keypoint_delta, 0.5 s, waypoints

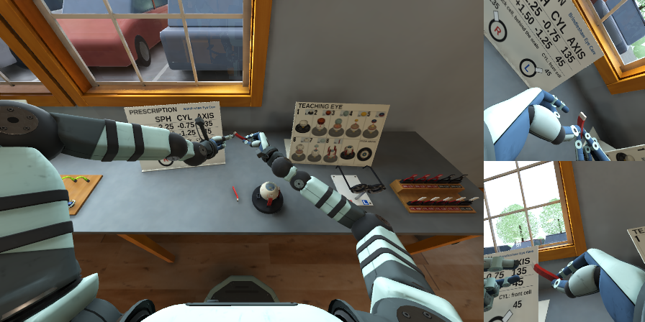R 17 442 504, -83 35 45, 33 -34 88, 0, tips 14 30 105, 14 44 106, 6 37 57, -8 35 50. L -51 412 480, 79 13 60, 51 -69 -52, 17, tips 13 -18 105, 13 -60 106, 5 -36 62, -8 -34 55. Base. Head 0 49. Camera 647, 0 75 66, 100 0 0

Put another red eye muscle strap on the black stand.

R501500500t501507498i501495499m500500500r500500500 L532505512484504523488499512t500495500i500505500m500499500r500500501
